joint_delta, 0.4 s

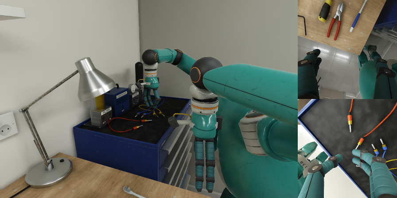R joints 127 69 -81 112 117 -94 117, 411 -154 113, -3 -2 -100, 69 -72 0, 24, tips 0 -21 145, 12 20 147, -12 20 147. L joints 90 120 -35 144 -47 94 -34, 236 300 114, 0 0 -100, 0 -100 0, 126, tips 0 75 145, 12 -74 147, -12 -74 147. Torso joints 434. Base. Camera 309 719 418, 13 -95 -30, -99 -13 -2

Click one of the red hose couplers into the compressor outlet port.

R462386483375438522443499t500500500i500500500m500500500 L500501500500501500500500 B500500500
